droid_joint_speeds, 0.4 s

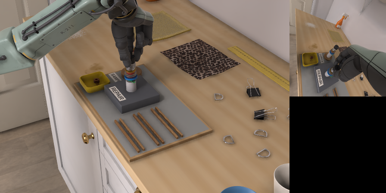R joints 13 12 112 36 -105 -54, 548 20 1033, 0 0 -100, 55 83 0, 15, tips 19 40 148, 31 75 149, 8 73 149, -13 49 73. Torso joints 781. Camera 369 -949 1582, 18 81 -56, 97 -23 -2

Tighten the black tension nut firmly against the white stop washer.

[-0.19, -0.29, 0.38, -0.64, 0.45, 1.07, 1.00, 0.002, 0.012, -0.007, -0.001, -0.007, -0.004, -0.001, -0.005, -0.003, 0.000, 0.004, -0.010, 0.000]
